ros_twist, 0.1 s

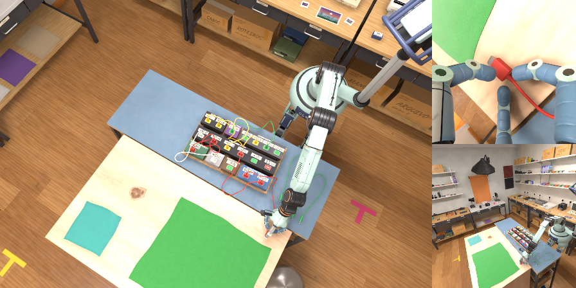R 757 110 15, 56 -4 -83, -83 4 -56, 24, tips 0 -20 133, 17 10 133, -17 10 132. Base. Camera 1089 -24 1626, -34 -18 -92, -51 86 2

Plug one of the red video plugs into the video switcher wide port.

twist: {linear: {x: 0.003, y: -0.001, z: -0.031}, angular: {x: 0.00, y: 0.00, z: 0.00}}
gripper: {position: 0.024}
thumb: {thumb_x: 0.000, thumb_y: 0.000, thumb_z: 0.000}
index: {index_x: 0.000, index_y: 0.000, index_z: 0.000}
middle: {middle_x: 0.000, middle_y: 0.000, middle_z: 0.000}
cmd_vel: {linear: {x: 0.000, y: 0.000}, angular: {z: 0.00}}
